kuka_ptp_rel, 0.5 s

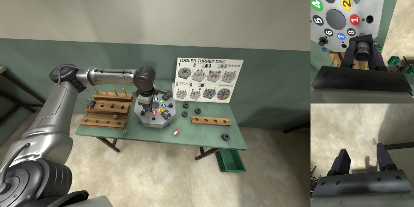R joints 108 89 -90 132 103 -103 6, 322 -411 263, 0 0 -100, 62 -79 0, 61. L joints 85 61 -81 122 91 -96 -6, 433 277 191, 0 1 -100, -92 -39 -1, 32. Torso joints 291. Base. Head 40 54. Camera 216 47 626, 46 38 -80, 64 -77 0

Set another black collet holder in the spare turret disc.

R: PTP_REL {A1 -0.02, A2 0.01, A3 0.00, A4 -0.07, A5 -0.06, A6 -0.01, A7 -0.08}
L: PTP_REL {A1 -2.33, A2 -4.51, A3 -1.24, A4 0.22, A5 -2.58, A6 1.54, A7 -4.31}
L: GRIP(0.0)
